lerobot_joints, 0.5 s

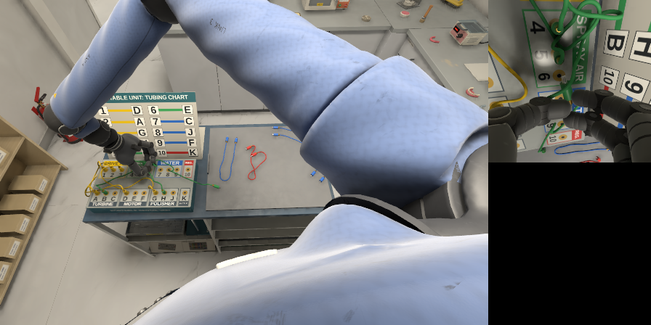R joints 93 -9 -129 82 -69 6 -150, 718 100 108, 5 -31 -95, 86 -47 20, 0, tips 0 -10 160, 15 11 160, -15 3 161. Torso joints 918. Base. Head -25 58. Camera 121 -30 898, 47 -22 -85, -43 -90 0
{"j1.pos": 93.1, "j2.pos": -8.6, "j3.pos": -129.2, "j4.pos": 81.6, "j5.pos": -69.5, "j6.pos": 5.7, "j7.pos": -150.0, "grip.pos": 0, "thumb_x.pos": 0.0, "thumb_y.pos": -9.9, "thumb_z.pos": 159.6, "index_x.pos": 15.2, "index_y.pos": 11.3, "index_z.pos": 160.3, "middle_x.pos": -15.2, "middle_y.pos": 2.9, "middle_z.pos": 160.7, "t1.pos": 917.9, "forward.pos": 0.0, "left.pos": 0.0, "turn_left.pos": 0.0, "pan.pos": -25.3, "tilt.pos": 58.3}

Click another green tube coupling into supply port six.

{"j1.pos": 90.2, "j2.pos": 3.9, "j3.pos": -119.5, "j4.pos": 89.9, "j5.pos": -63.7, "j6.pos": -3.9, "j7.pos": -116.9, "grip.pos": 0, "thumb_x.pos": 0.0, "thumb_y.pos": 1.2, "thumb_z.pos": 152.1, "index_x.pos": 15.2, "index_y.pos": 2.2, "index_z.pos": 155.3, "middle_x.pos": -15.2, "middle_y.pos": -5.1, "middle_z.pos": 155.1, "t1.pos": 917.9, "forward.pos": 0.1, "left.pos": 0.0, "turn_left.pos": 0.0, "pan.pos": -25.2, "tilt.pos": 58.2}
